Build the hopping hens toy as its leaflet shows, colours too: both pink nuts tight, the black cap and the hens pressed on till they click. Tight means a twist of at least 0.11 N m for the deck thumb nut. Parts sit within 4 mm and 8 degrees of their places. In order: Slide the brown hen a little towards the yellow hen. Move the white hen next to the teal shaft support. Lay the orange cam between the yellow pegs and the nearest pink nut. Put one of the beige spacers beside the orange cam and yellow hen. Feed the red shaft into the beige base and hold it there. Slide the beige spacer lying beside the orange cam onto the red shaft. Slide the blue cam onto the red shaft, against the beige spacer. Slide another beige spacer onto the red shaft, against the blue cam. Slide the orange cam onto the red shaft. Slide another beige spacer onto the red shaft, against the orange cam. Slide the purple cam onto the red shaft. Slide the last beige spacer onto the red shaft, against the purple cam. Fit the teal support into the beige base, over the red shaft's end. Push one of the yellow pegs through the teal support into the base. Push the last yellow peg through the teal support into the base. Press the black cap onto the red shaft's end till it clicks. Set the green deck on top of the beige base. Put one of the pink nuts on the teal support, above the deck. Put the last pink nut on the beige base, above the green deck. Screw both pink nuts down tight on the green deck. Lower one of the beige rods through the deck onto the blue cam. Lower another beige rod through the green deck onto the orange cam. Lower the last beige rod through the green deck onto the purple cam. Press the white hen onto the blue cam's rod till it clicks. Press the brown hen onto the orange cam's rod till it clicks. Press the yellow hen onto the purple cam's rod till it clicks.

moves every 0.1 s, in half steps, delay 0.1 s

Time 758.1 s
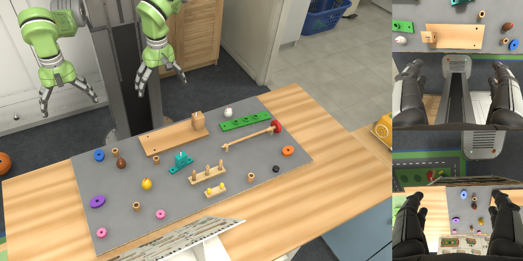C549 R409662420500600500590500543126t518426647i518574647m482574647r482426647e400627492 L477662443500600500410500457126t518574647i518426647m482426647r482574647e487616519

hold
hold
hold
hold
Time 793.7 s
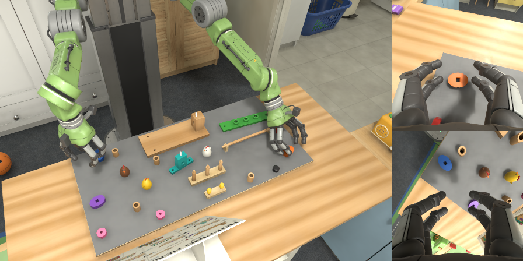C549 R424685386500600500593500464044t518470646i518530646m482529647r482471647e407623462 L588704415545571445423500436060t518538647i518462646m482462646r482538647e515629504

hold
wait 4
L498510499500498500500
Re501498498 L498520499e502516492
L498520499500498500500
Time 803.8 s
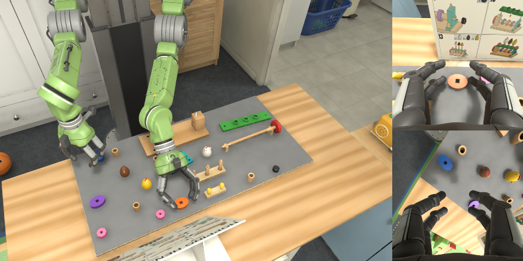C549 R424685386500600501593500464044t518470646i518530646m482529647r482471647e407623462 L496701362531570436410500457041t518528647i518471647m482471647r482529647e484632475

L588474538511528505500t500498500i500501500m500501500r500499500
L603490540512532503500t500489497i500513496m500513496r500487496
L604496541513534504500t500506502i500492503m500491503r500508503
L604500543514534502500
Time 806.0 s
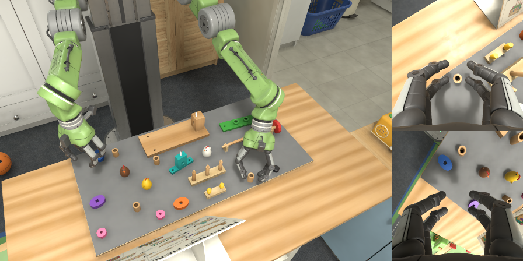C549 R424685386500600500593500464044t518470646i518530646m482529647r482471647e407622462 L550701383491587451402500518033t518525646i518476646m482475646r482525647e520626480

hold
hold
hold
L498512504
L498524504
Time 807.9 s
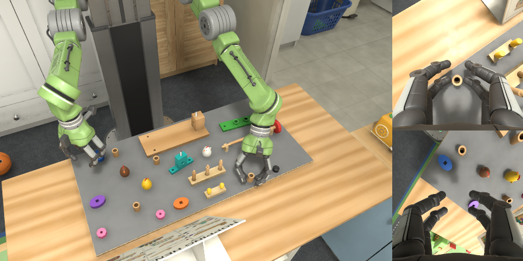C549 R424685386500600500593500464044t518470646i518530646m482529647r482471647e407622462 L550707383491587451402500518024t518520646i518480646m482480646r482519647e520626478

Lt500496500i500504500m500505500r500495500
Lt500496501i500504501m500499500r500500499
Lt500496500i500504500m500499499r500500499
Lt500495500i500505500
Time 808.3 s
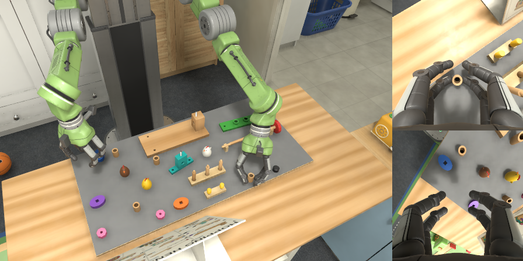C549 R424685386500600500593500464044t518470646i518530646m482529647r482471647e407622462 L550707383491586451402500518015t518515646i518484646m482483647r482517647e520626478

Lt500495500i500505500
Lt500495500i500505500
Lt500495500i500505500m500499500
Lt500495500i500505500
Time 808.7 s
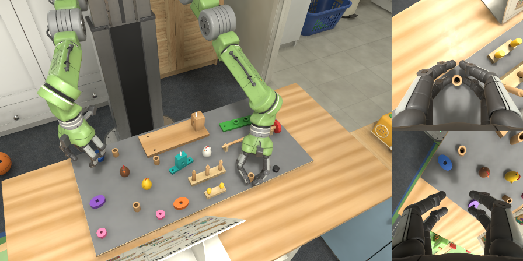C549 R424685386500600500593500464044t518470646i518530646m482529647r482471647e407622462 L550707383491587451402500518003t518509647i518490647m482481646r482517646e520626478

Lt500499500i500501500m500501500r500499500
Lt500496498i500507497m500508498r500493498
Lt500492496i500512494m500513496r500487496
Lt500499499i500502499m500501500r500499500
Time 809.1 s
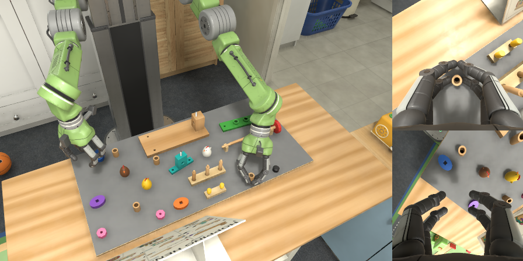C549 R424685386500600500593500464044t518470646i518530646m482529647r482471647e407622462 L550707383491587451402500518000t518506647i518492647m482482646r482516646e520626478

Lt500497499i500505498m500503499r500497499
hold
hold
hold
hold
hold
Li500505498
hold
hold
hold
Lt500497498
Li500504498
hold
Lt500498499
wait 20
L496472503
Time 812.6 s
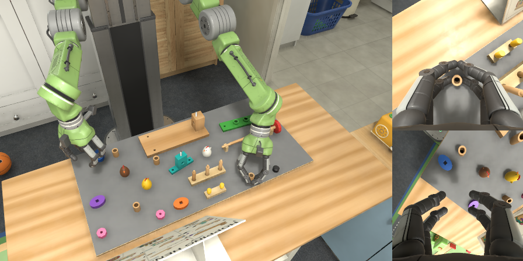C549 R424685386500600500593500464044t518470646i518530646m482529647r482471647e407622462 L550707383491587451402500518000t518506646i518493646m482482646r482516646e520626478

L490446502t500498499
L472426498i500503499
L448426493500498500500
L422446487500496500500
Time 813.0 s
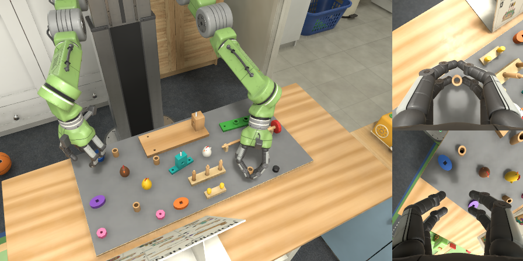C549 R424685386500600500593500464044t518470646i518530646m482529647r482471647e407622462 L546696383491586450402500517000t518506646i518493646m482482646r482516646e518625481

L404470483502494501500
L396490481502494501500
L394496480500494500500
L393498482500494500500
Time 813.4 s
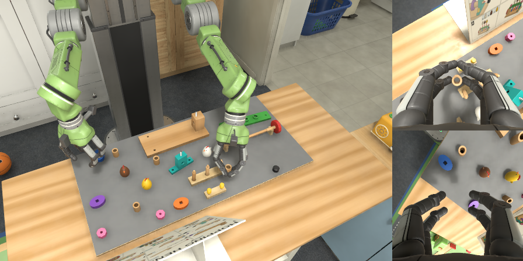C549 R424685386500600500593500463044t518470646i518530646m482529647r482471647e407622462 L527691379493587451401500513000t518506646i518493646m482482646r482516646e508625483

L393496482499494502500
L394498485499494502500
L395500483500494500500
L395506483500494500500
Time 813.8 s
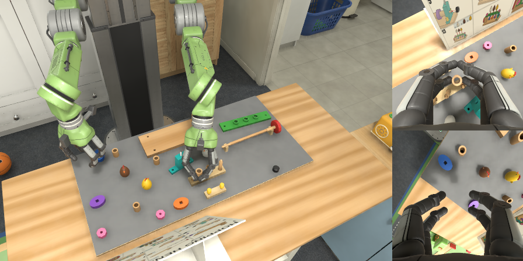C549 R424685386500600500593500464044t518470646i518530646m482529647r482471647e407622462 L504691375496587450400500508000t518506646i518493646m482482646r482516646e498626483

L401516484500494500500
L419538488499496502500
L440556491497498501500
L468558498
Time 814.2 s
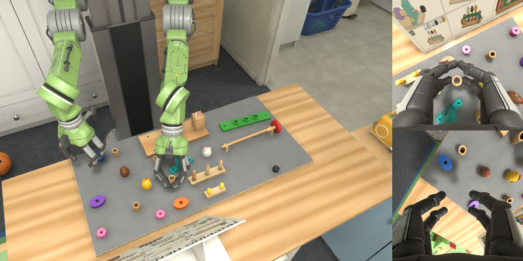C549 R423685386500600500593500464044t518470646i518530646m482529647r482471647e407622462 L486696371497587450400500505000t518506646i518493646m482482646r482516646e489626479

L488544501
L501524503
hold
L502502505500500500500
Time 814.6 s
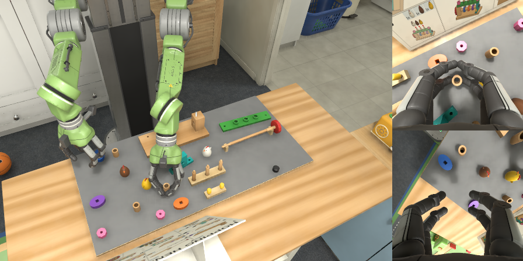C549 R424685386500600500593500464044t518470646i518530646m482529647r482471647e407622462 L483705371497587450400500505000t518506646i518493646m482482646r482516646e487628477

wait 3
Li500504499
hold
L503498504i500504498
hold
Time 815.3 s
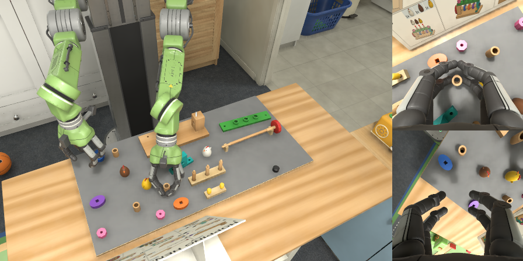C549 R424685386500600500593500463044t518470646i518530646m482529647r482471647e407622462 L483705371498587450400500505000t518506646i518493646m482482646r482516646e487628477

hold
hold
L501502503
L501506503
L501508503
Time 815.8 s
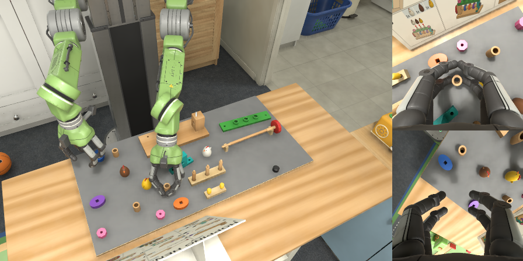C549 R424685386500600500593500464044t518470646i518530646m482529647r482471647e407622462 L483705371498587450400500505000t518506646i518493646m482482646r482516646e487628477

L501506503
L501502503
L501500503
hold
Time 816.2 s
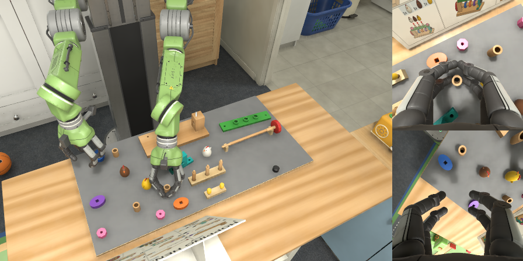C549 R424685386500600500593500464044t518470646i518530646m482529647r482471647e407622462 L483707371498587450400500505000t518506646i518493646m482482646r482516646e487628476

hold
Li500503499
Lt500503499i500498499m500501499r500499499
Lt500513500i500488501m500496500r500505500
Lt500519501i500482501m500494501r500508501
Lt500516501i500483501m500494501r500508501
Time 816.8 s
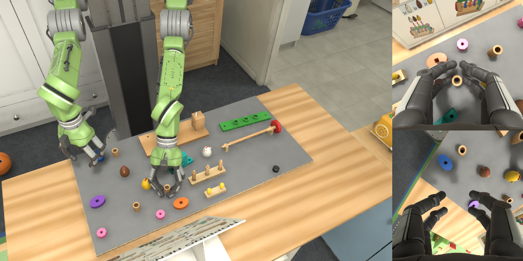C549 R424685386500600500593500464044t518470646i518530646m482529647r482471647e407622462 L483707371498587450400500505011t518514646i518487646m482480646r482518646e487628476

Lt500508500i500490500r500505500
Li500496500
hold
hold
Lt500499500i500501500
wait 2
L501480503t500506500i500494500m500493500r500506500
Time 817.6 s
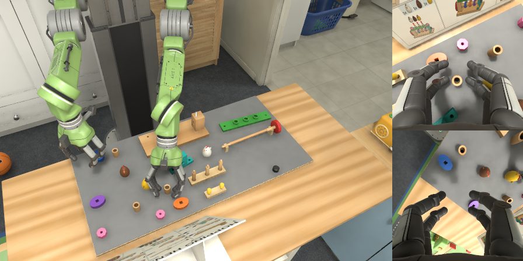C549 R424685386500600500593500464044t518470646i518530646m482529647r482471647e407622462 L483707371498587450400500505034t518525646i518475647m482476647r482525646e487628476

L501458503t500512500i500488500m500488500r500512500
L503428504t500513500i500487500m500487500r500513500
L505412507500504500500
L517414515503522499500i500495500m500495500r500505500e518486513
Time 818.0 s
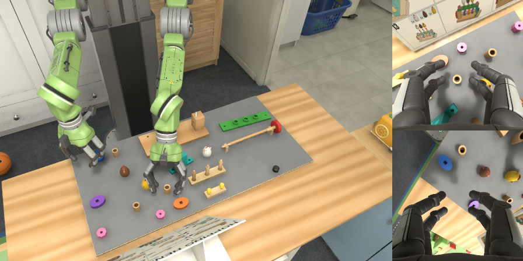C549 R424685386500600500593500464044t518470646i518530646m482529647r482471647e407622462 L483699371498587450400500505053t518535646i518466647m482466647r482534646e487627478

L531432524507542499500
L541456531510554498500
L544474532511558496500
L543490534512558494500
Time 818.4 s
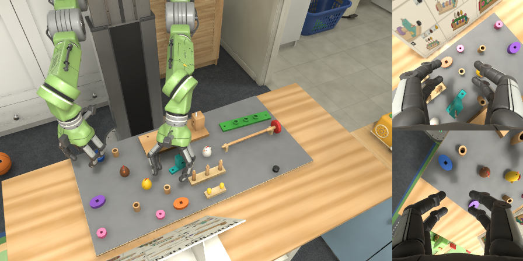C549 R424685386500600500593500464044t518470646i518530646m482529647r482471647e407622462 L488685375487588455404501529062t518539646i518461647m482461647r482538646e492624481

L542494533510558494500
L542498538508560493500
L542498538508560493500
L544500539509558491500e530490479
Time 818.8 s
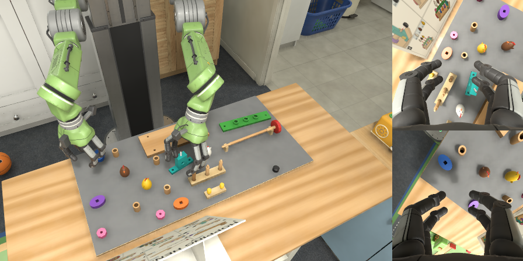C549 R424685386500600500593500464044t518470646i518530646m482529647r482471647e407622462 L496684382475592469424502565062t518539646i518461647m482461647r482539646e499621478

L544500539507558490500
L541500540504558491500
L542496538503556490500
L543500540503556490500
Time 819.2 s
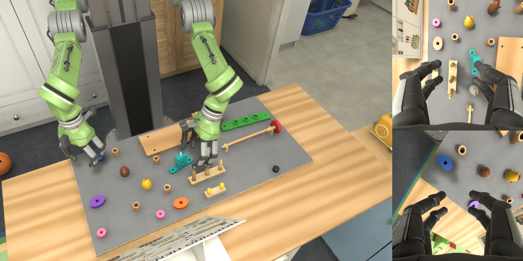C549 R424685386500600500593500464044t518470646i518530646m482529647r482471647e407623462 L505684390472594484458503591062t518539646i518461647m482461647r482539646e504619475

L544500543501558489500
L544500543501558489500
L546500542499558488500
L544500541499558488500
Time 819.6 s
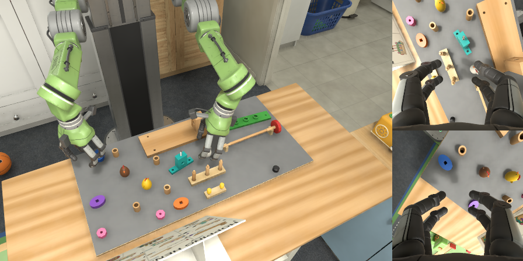C549 R424685386500600500593500464044t518470646i518530646m482529647r482471647e407623462 L514685399475597495498504600062t518539646i518461647m482461647r482539646e508618476

L544500541496556489500
L546500542496556489500
L548500543495558491500
L549500541495558493500
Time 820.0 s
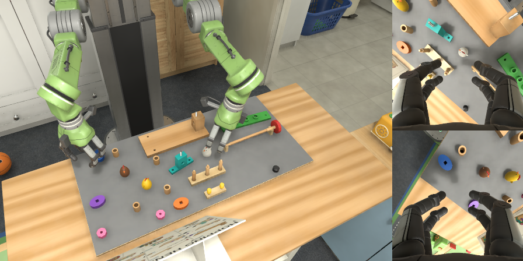C549 R424685386500600500593500464044t518470646i518530646m482529647r482471647e407623462 L524685407482598502539506592062t518539646i518461647m482461647r482539646e510621479

L549500541493558492500
L551500542493556492500
L551500542492556494500
L552500540491558496500
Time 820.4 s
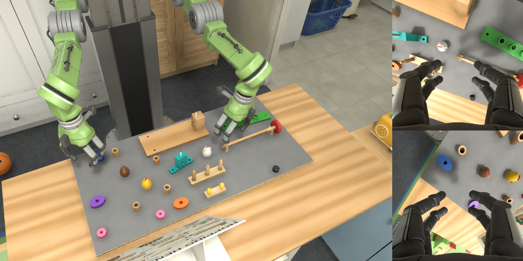C549 R424685386500600500593500464044t518470646i518530646m482529647r482471647e407623462 L535685415488599503573507568062t518539646i518461647m482461647r482539646e512625484

L551502538491558496500
L552502539490558497500
L552502539490558497500
L553500537489558499500
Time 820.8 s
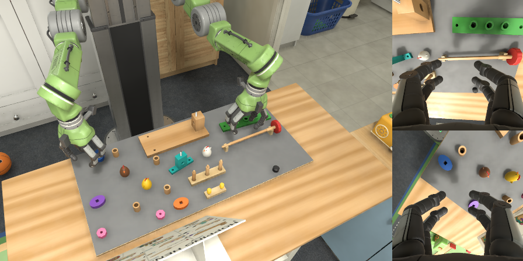C549 R424685386500600500593500464044t518470646i518530646m482529647r482471647e407623462 L546686423491600500595509531062t518539646i518461647m482461647r482539646e514630490

L554500535489556499500
L555500533488556501500
L555500533490558502500
L555500533492558503500
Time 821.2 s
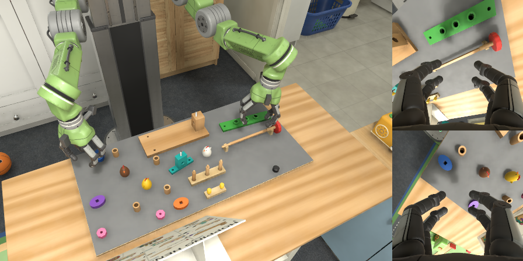C549 R424685386500600500593500464044t518470646i518530646m482529647r482471647e407623462 L558686429490599496599510490062t518539646i518461647m482461647r482539646e519633494

L553500532491558505500
L552500530491558505500
L553502528491558505500
L553506528492558507500
